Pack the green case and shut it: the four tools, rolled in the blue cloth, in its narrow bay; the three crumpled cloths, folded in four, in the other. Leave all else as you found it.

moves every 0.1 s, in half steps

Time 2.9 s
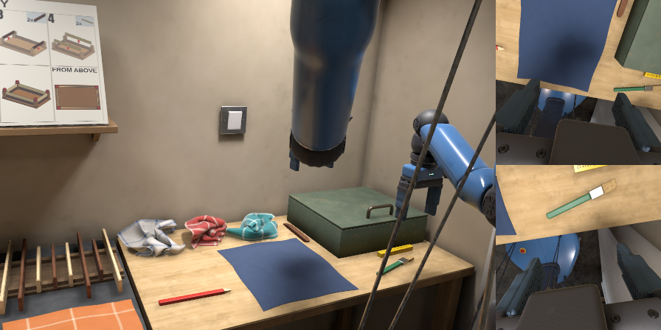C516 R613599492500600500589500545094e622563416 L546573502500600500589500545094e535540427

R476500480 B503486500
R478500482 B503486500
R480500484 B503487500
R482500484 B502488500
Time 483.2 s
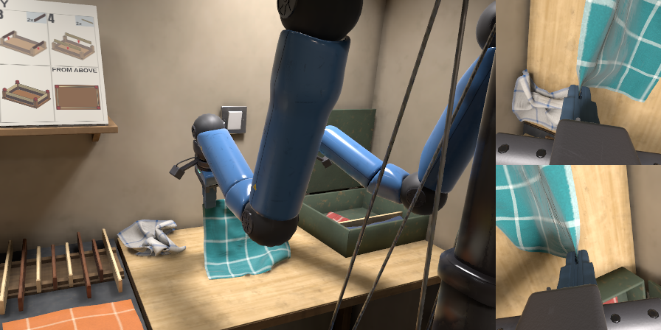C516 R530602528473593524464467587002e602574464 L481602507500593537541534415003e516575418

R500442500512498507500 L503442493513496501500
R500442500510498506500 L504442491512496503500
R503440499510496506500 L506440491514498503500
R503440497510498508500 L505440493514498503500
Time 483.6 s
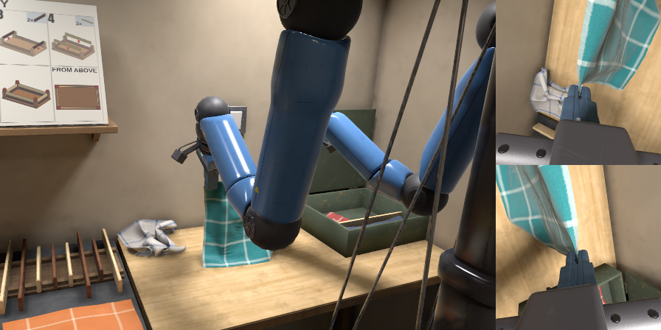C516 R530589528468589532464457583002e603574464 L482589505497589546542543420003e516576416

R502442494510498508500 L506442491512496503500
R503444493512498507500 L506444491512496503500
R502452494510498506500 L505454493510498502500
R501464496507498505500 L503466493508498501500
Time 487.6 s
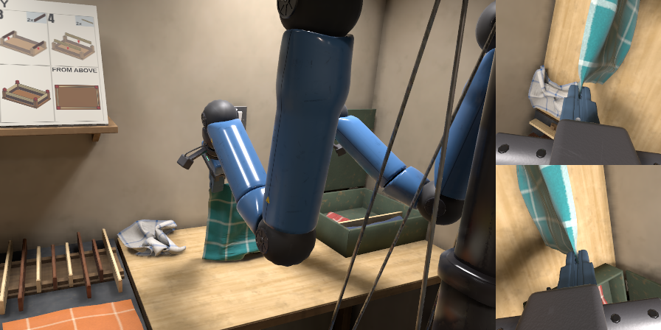C516 R534590521464587534463453580002e610577457 L486590497496586551544547424003e522578405

R519536462496500499500 L519536462497500497500
R519536462494500498500 L519536462494500498500
R519536462494500498500 L519536462494500498500
R519536464494498498500 L519536464494500498500
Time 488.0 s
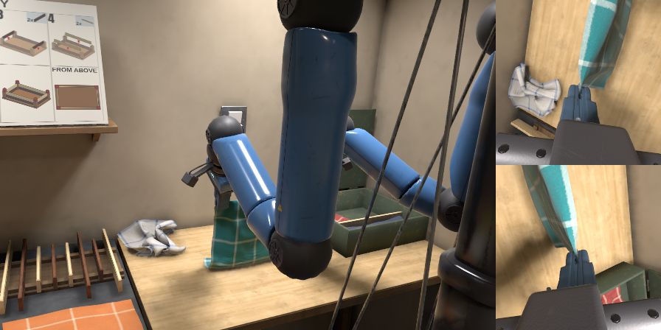C516 R538599512465588531463457582002e618578450 L491599488498588548545544422003e527578395

R519534464494498498500 L517536464494500498500
R519534462494500498500 L519534462494502498500
R520532461495500496500 L519532462495500496500
R520532461495500496500 L520532461495500496500
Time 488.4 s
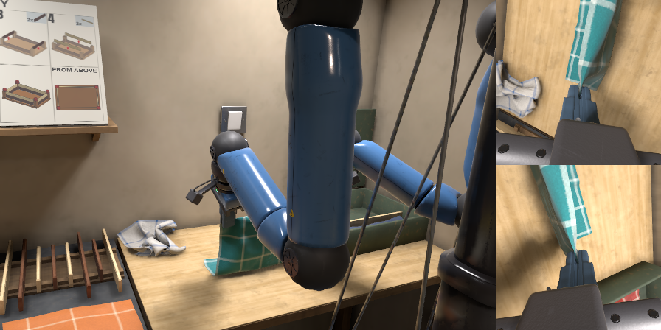C516 R543606504467590527461461583002e625578445 L495606480500590544546539420003e532577387

R520532461494500498500 L520534461494500498500
R519534462494498498500 L519534462494502498500
R519534462494498498500 L519534462494502498500
R519534462494500498500 L519534462494500498500
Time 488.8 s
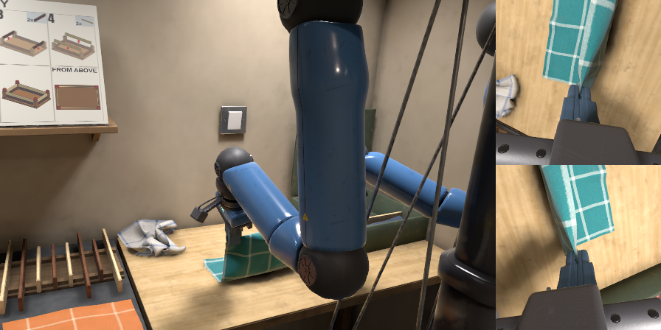C516 R547614495469592523460465585002e632577441 L499614471502591540545535418003e536575379

R520534461493500497500 L519534462494500498500
R520534461493498497500 L520534461493500497500
R519532462493498495500 L520532461493500495500
R520532461493500495500 L520532461493502495500
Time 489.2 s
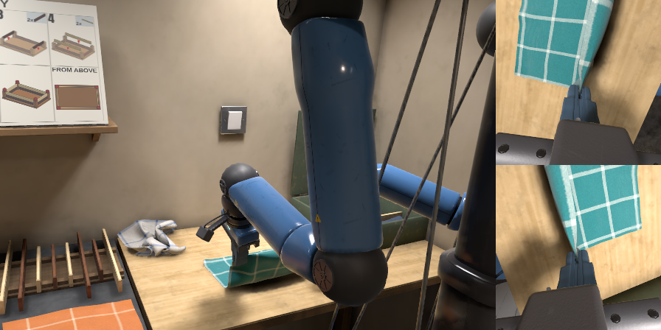C516 R551622487471594518459470586002e638576439 L504622463504593536546530417003e540572372

R520532461493500497500 L520532461493502497500
R520530461491498496500 L519530462493500497500
R518524466493498497500 L516524465493500497500
R512516475494500498500 L512516475493500497500
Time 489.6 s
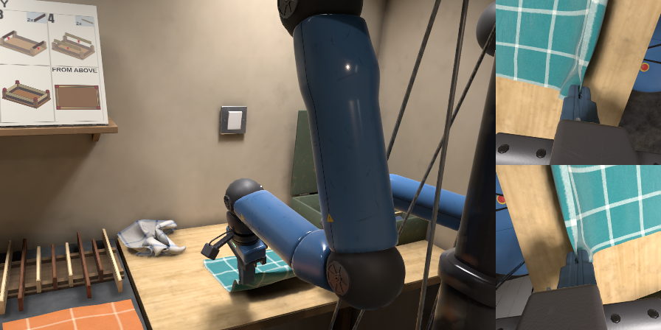C516 R556628478473595513457476587002e644574437 L508628454507595531546524415003e544570367

R505508487 L507508488
R501504496
R500500500498500499500
hold
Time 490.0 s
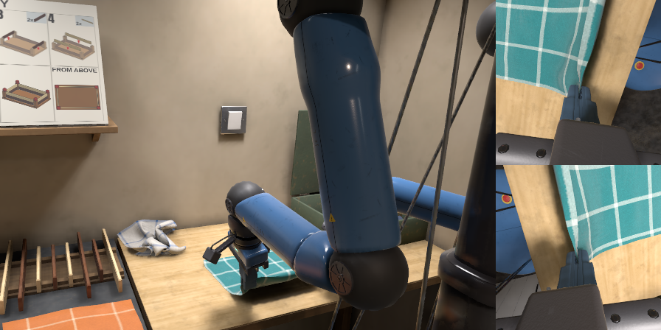C516 R556629477474596511457478588002e644574437 L509629453508595529547522414003e544570366

hold
R495490507501500498500 L495490507498502499500
R490480515499500497500 L488480514497502497500
R483474526496500494500 L481472525495500496500
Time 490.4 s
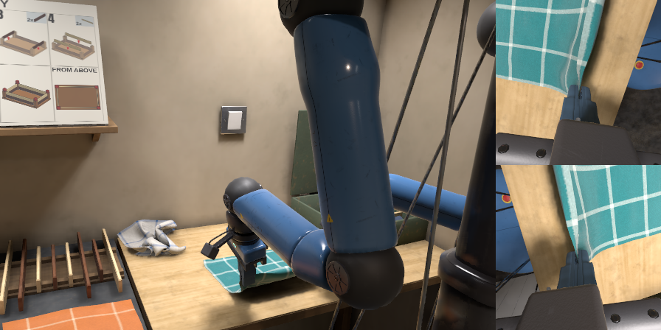C516 R555627478475596511457479588002e642575438 L508627454509596528546521414003e543571369

R478470534494500493500 L478468534494500498500
R474470537494500493500 L476470538493502497500
R474472537495500491500 L476474538493502497500
R476476538494500493500 L475476540491500494500
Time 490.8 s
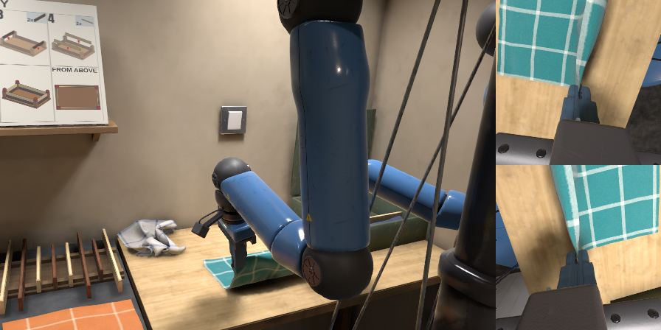C516 R550621486480598507456485589002e630577443 L502621462511597523546516412003e536575380

R477480540491500494500 L475480540490500494500
R477486542490498494500 L477486542489502496500
R477490542488498493500 L478492545487502495500
R476500544486500492500 L476500544486502492500
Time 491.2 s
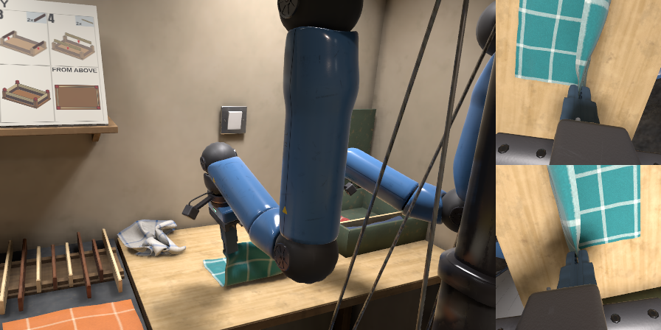C516 R545617495485599499455494589002e617578451 L497618472515598514546506411003e527578396

R476508544486500492500 L477508542486502492500
R479516541486498492500 L479514541484502491500
R481520538483498493500 L480518539484502491500
R481526536483500493500 L481526536485502494500
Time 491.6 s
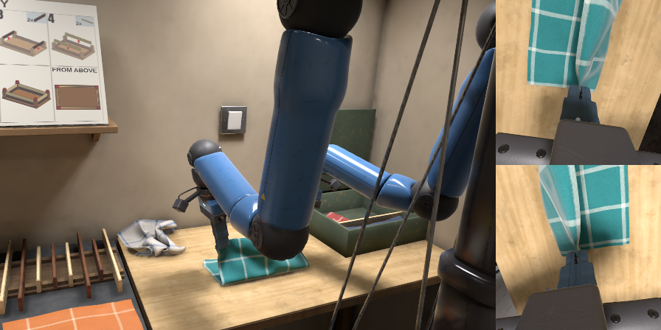C516 R540621505491599486454508588002e605575462 L492621481522597502544492411003e518577411

R484532535486500492500 L485532533485502494500
R485536533488498493500 L486536531486500492500
R484538528490498494500 L484538528488500493500
R485540526490500494500 L485540526489502496500
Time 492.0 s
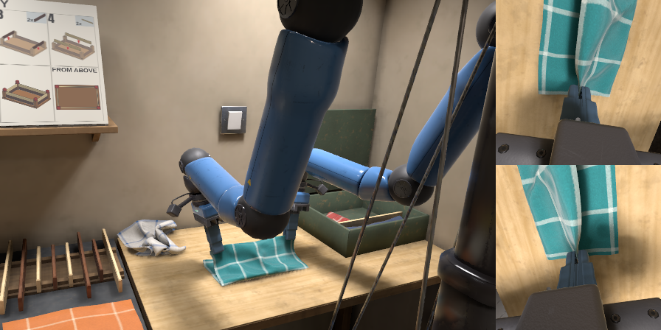C516 R536629512497597476454520586002e596571471 L489629488528596491542479412003e511573424

R488540523489500496500 L488542525491502496500
R493536519493500497500 L491536518493500497500
R496528511494500498500 L494526510494500498500
R499514504 L498512506
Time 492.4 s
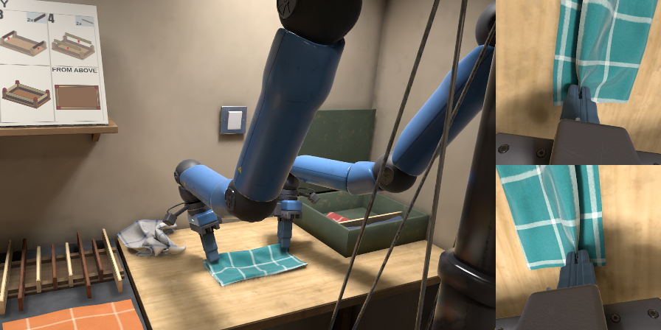C516 R534637516500595469455528585002e590566479 L486637492530594484541472413003e507569432

hold
hold
R500498500 L501500498
hold
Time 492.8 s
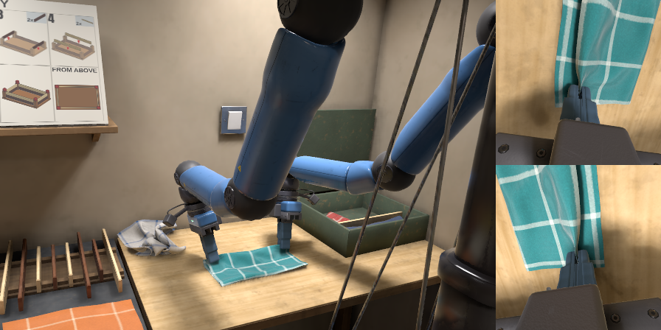C516 R534637516500595469455528585002e590566479 L486637493530594485541473413003e507569433

hold
R500500500500500500521 L500500500500500500521
hold
hold
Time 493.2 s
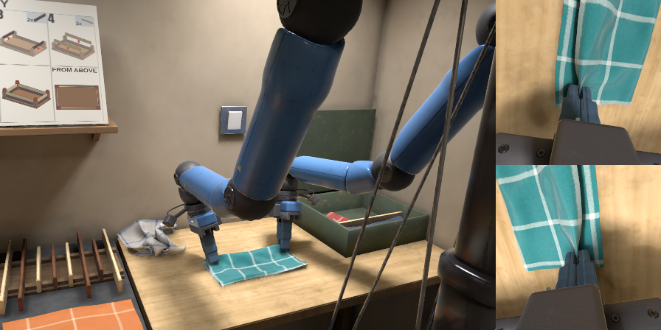C516 R534638516500595469455528585012e590566479 L486638493530594485541473413010e507569433

hold
L500498500
R499490502 L497490501
R500476506 L494478504
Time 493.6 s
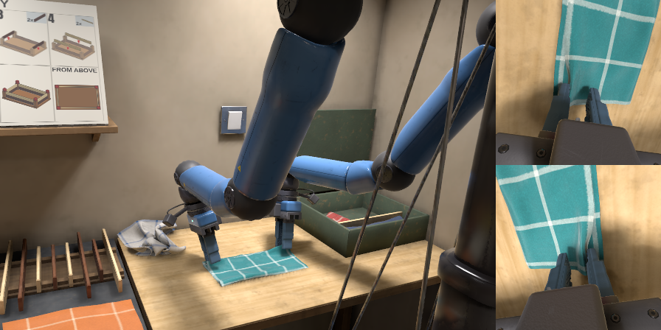C516 R534637517500595469455528585023e590566479 L486637493530594485541473413024e507569433

R499462513 L489464506
R500452515500500500503 L484452509
R499462508503504499500 L484460507501498503500
R494480498503512497505 L489476506502494505503
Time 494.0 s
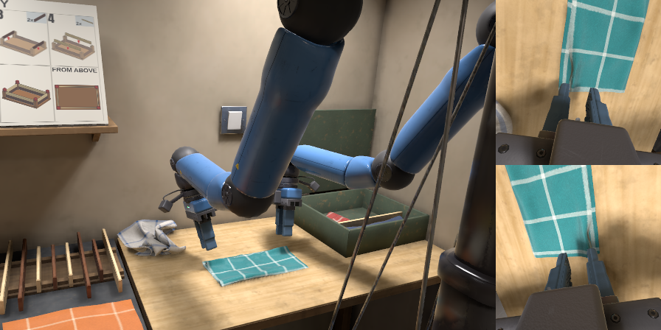C516 R534628519500595470456527586023e590566480 L483628494529594485542474413024e505568434

R489488489506522496500 L490486504503488508500
R486488486510528496500 L487488506505486509506
R487490484511530494500 L484486507504486510500
R487490484511532494505 L483484506504484512500
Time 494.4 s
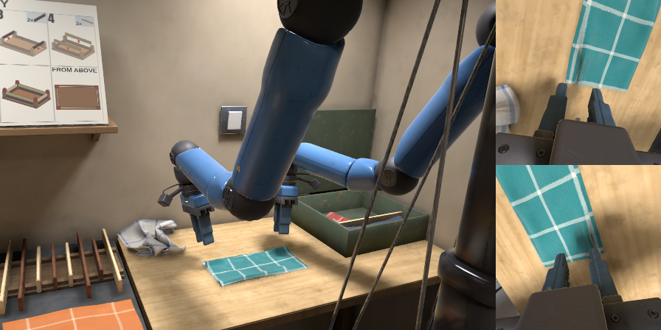C516 R531625516498597476475522594028e591568476 L480625496524597491552479417030e506569432

R487490484510532496500 L482484508506482513500
R487492484510532496500 L482486508506482513503
R487494484511532494500 L483488506506484513500
R485496483511530494504 L483488504506484513500
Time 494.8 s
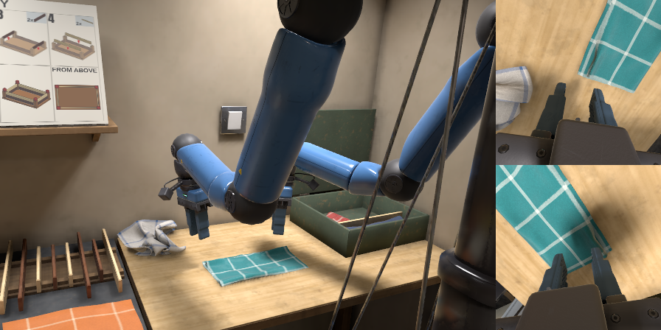C516 R528624513498599486500515599033e592569471 L476622497515599498564488424033e507570430

R484496485510530496500 L481490503506482513500
R487498484508532497500 L481492503506482513503
R488500482503534497500 L485494500507482509500
R486500481503534497503 L485496500506480507500
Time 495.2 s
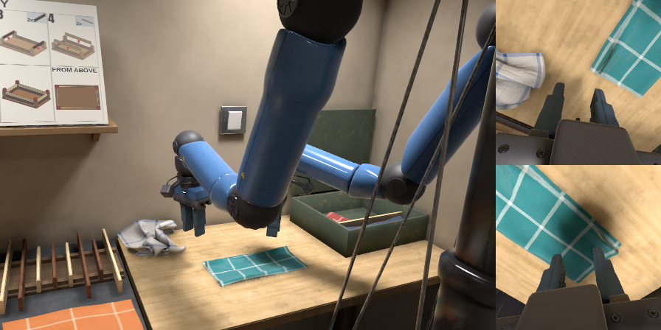C516 R525623509498600492525508596037e591570468 L472620498506600504575498434036e509572427

R485500483503534497500 L482498501507480505500
R485502483501534498500 L482498501507480505500
R485502483501534498500 L485498500507480505500
R486502481503532499503 L486498499507478503503
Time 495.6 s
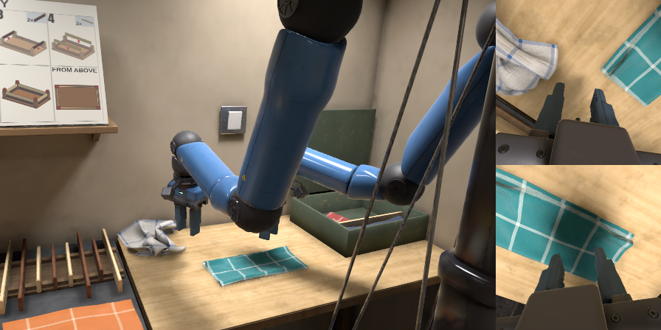C516 R522624505498600494550506586040e590570467 L468620498501600509584504446036e509572425

R486502481503532499500 L484496498507478503500
R486502481503534499500 L484496498505480504500
R485504483503534499500 L484498498505480504500
R487506484503534497500 L484498498507478505504
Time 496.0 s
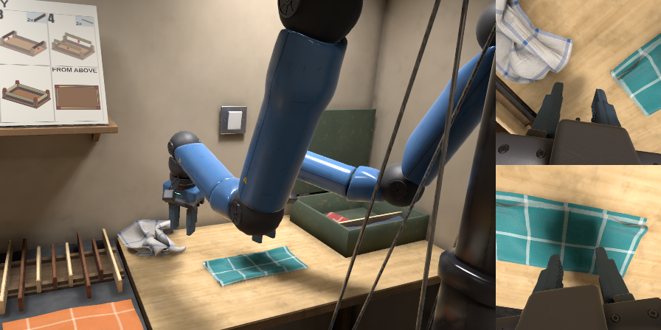C516 R518625501498600497571503571043e589570465 L465619498497599514592509461039e509573423

R485506483503534497500 L484498498507480505500
R485508483503534499503 L484500496506482502500
R487508484501528498500 L486500497506484502500
R492506488501522498500 L491498496503488503500
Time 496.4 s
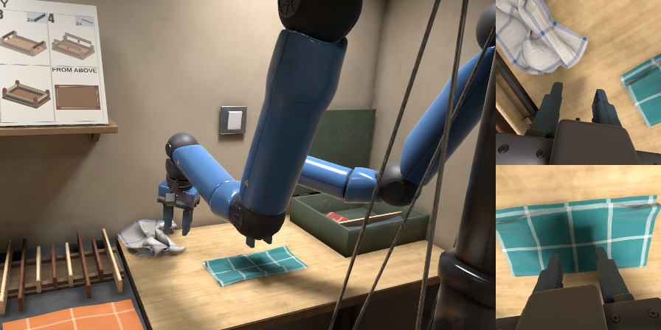C516 R515626498500600499586500551043e587570464 L461619497492598518596512475040e510574421

R494502493500514500500 L494498498501492503500
hold
hold
hold
hold
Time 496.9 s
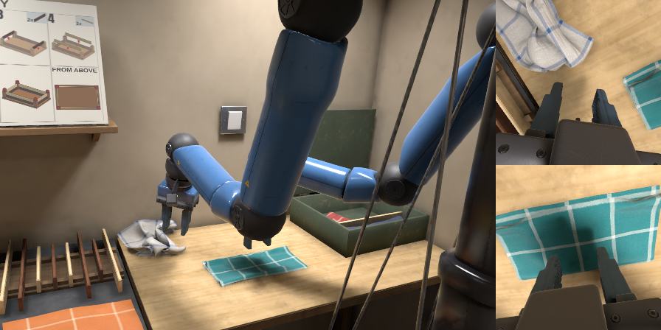C516 R514627497500600499589500546046e587569464 L460619497490598518597514479040e510574421

R500510500
R498520499
R498530499
R498538499502498501500
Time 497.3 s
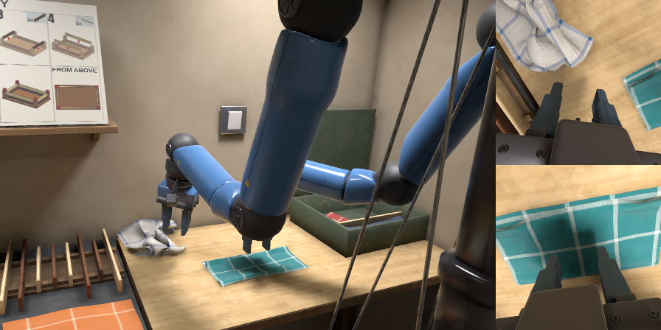C516 R514631497500600499589500546046e586569464 L460619497490598518597514479040e510574421

R500542500
R500540500
R500532500
R500522500
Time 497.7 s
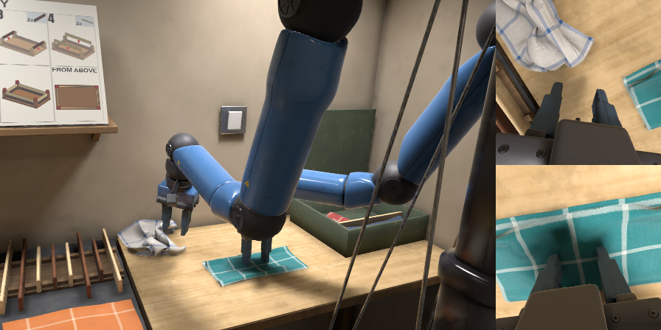C516 R514640497500600500588500547046e586569464 L460619497490598518597514479040e510574421

R500512500
hold
R501502498500500500490
R501502498500500500490
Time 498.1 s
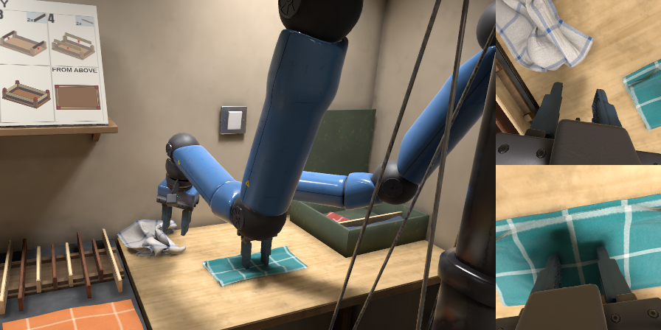C516 R514641497500600500589500547046e585569464 L460619497490598518597514479040e510574421

R500502500498500499490
hold
hold
R503502499500500500496
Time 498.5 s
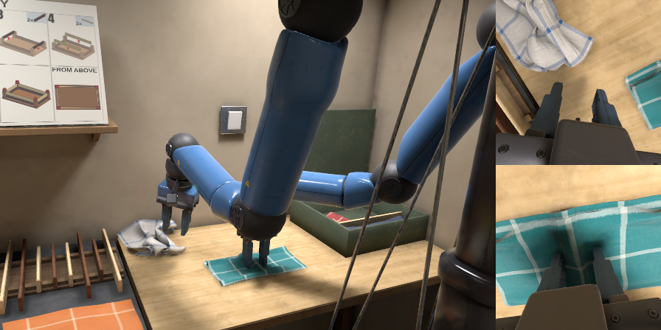C516 R514641497500600499589500547037e585568464 L460619497490598518597514479040e510574421

hold
R502502501500500500496
hold
R501502498500500500493
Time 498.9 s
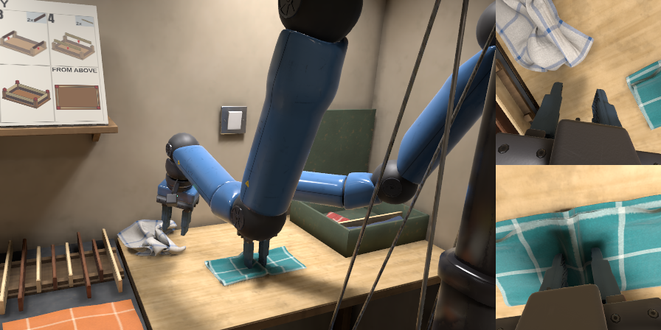C516 R514641497500600499589500547027e585569464 L460619497490598518597514479040e510574421

hold
hold
hold
R500502500500500500494
hold
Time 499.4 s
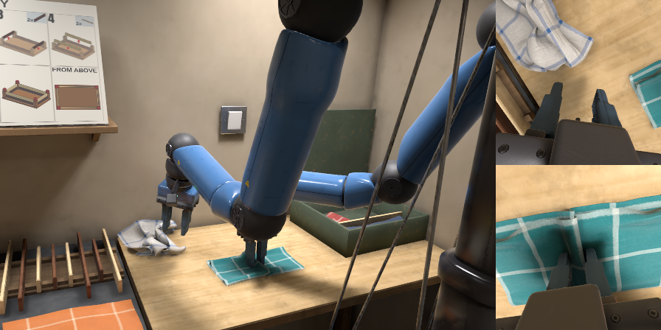C516 R514641497500600500588500547020e585569464 L460619497490598518597514479040e510574421

hold
hold
R502502501500500500494
hold
hold
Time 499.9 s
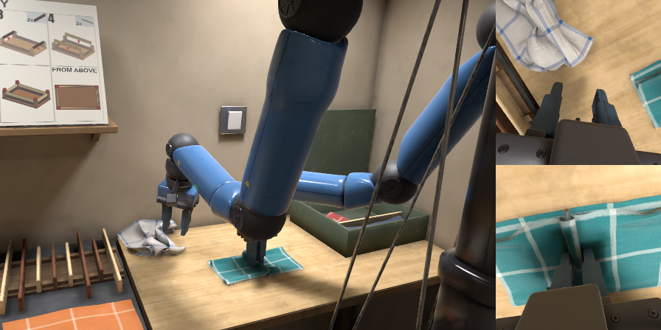C516 R514641497500600500588500547015e585569464 L460619497490598518597514479040e510574421

R501502498500500500493
hold
hold
R501504498500500500495
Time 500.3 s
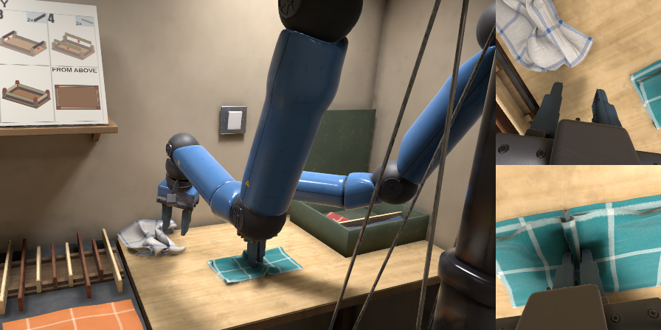C516 R514641497500600500588500547010e585569464 L460619497490598518597514479040e510574421

R501504498500500500495
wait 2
R500498500
R500490500
R502482501
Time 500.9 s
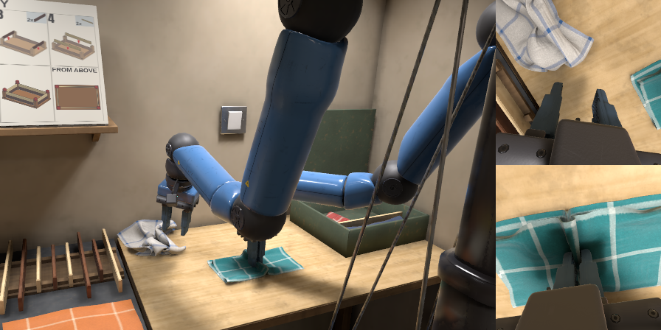C516 R514640497500600500588500547009e586569464 L460619497490598518597514479040e510574421

R503474499
R501472498
R501474498
R500484500
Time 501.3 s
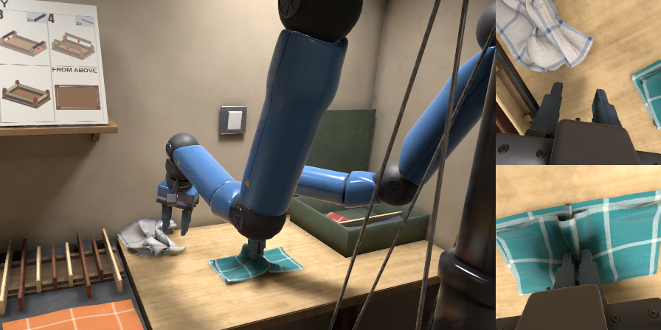C516 R514634497500600500588500547009e586569464 L460619497490598518597514479040e510574421

hold
hold
hold
R500508500
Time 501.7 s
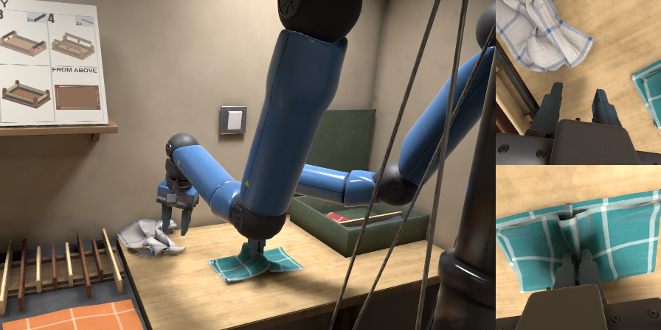C516 R514634497500600500588500547009e586569464 L460619497490598518597514479040e510574421

R500516500
R500522500
R500524500
R500522500
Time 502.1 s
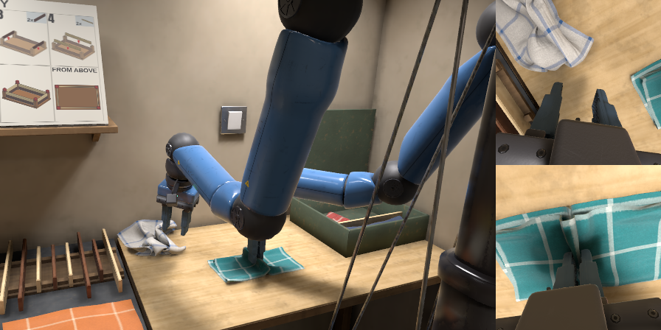C516 R514639497500600500588500547009e586569464 L460619497490598518597514479040e510574421

R501516498500500500510
R500508500500500500506
hold
hold
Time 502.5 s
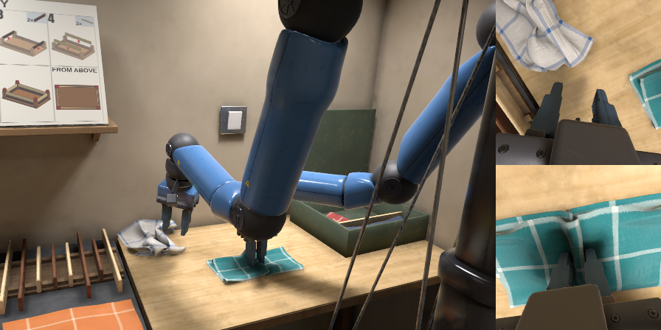C516 R514641497500600500588500547019e585569464 L460619497490598518597514479040e510574421

hold
hold
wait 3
R501498498
R501496498500500500492
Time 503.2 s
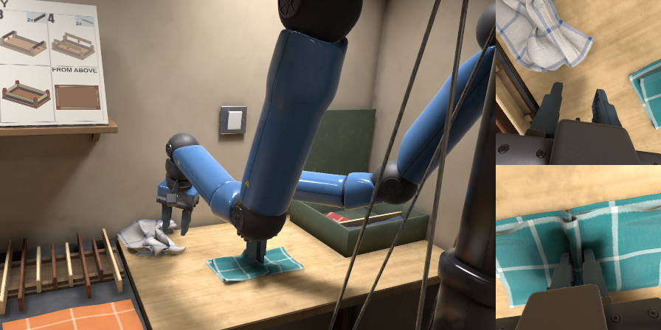C516 R514641497500600500588500547015e585569464 L460619497490598518597514479040e510574421

R500496500
R500498500500500500493
hold
R500500500500500500495
R500500500500500500495
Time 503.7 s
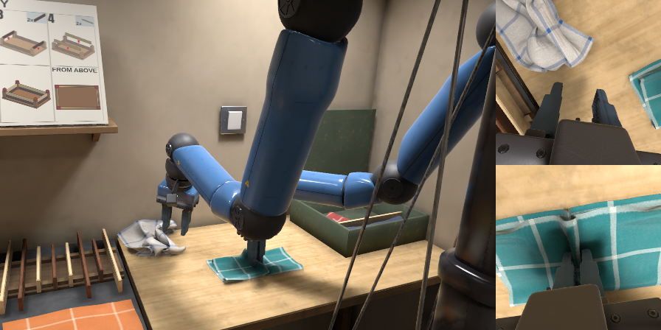C516 R514640497500600500588500547011e585569464 L460619497490598518597514479040e510574421

R500500500500500500495
hold
hold
hold
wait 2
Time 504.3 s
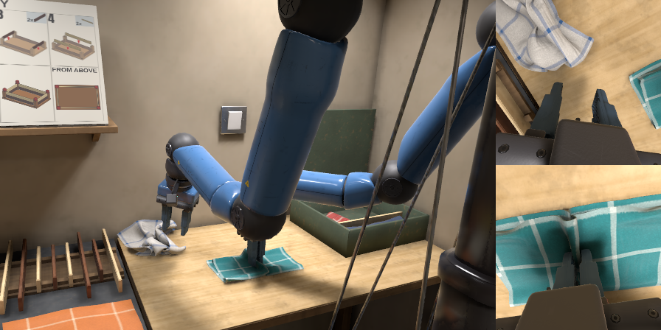C516 R514640497500600500588500547010e585569464 L460619497490598518597514479040e510574421

R502498501500500500510
R504498501500500500516
hold
hold
hold
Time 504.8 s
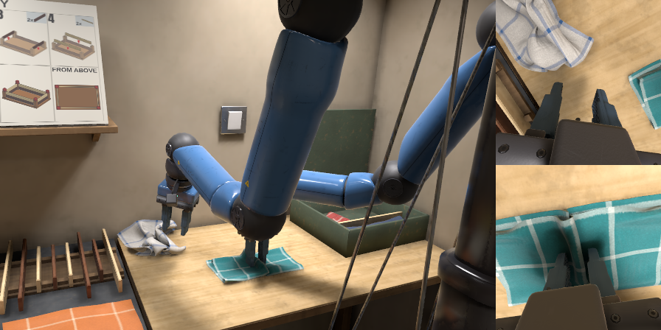C516 R514640497500600500588500547026e586569464 L460619497490598518597514479040e510574421

R500504500
R502510501
hold
hold
R502502501500500500494
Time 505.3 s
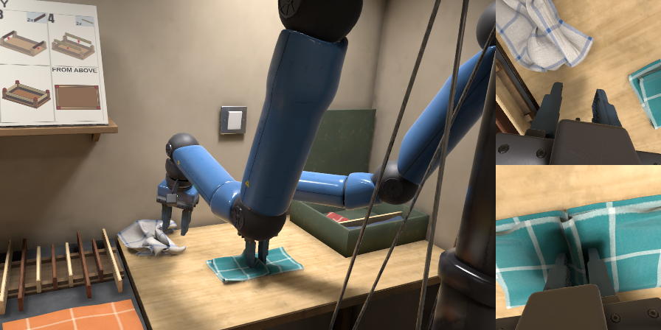C516 R514641497500600500588500547026e586569464 L460619497490598518597514479040e510574421

hold
hold
hold
hold
hold
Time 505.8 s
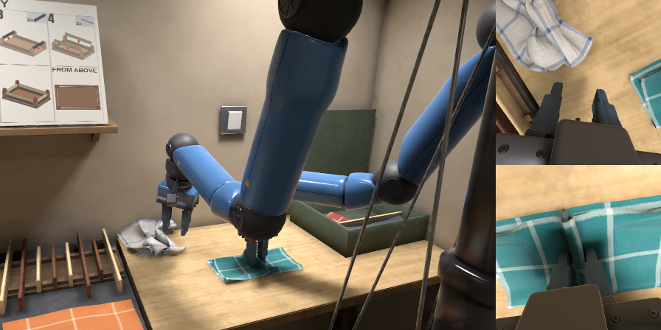C516 R514641497500600500588500547020e586569464 L460619497490598518597514479040e510574421

R501502498500500500495
hold
hold
hold
R503502499500500500495
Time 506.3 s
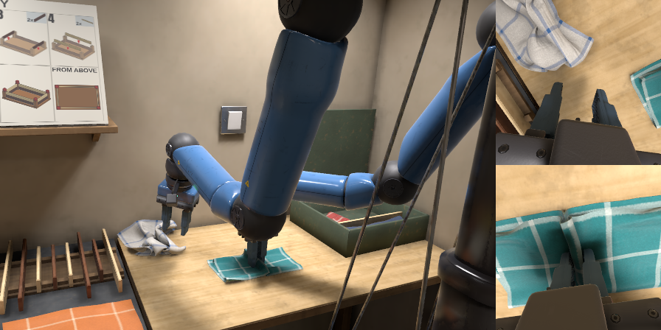C516 R514641497500600500588500547015e586569464 L460619497490598518597514479040e510574421

hold
hold
hold
R500502500498500499496
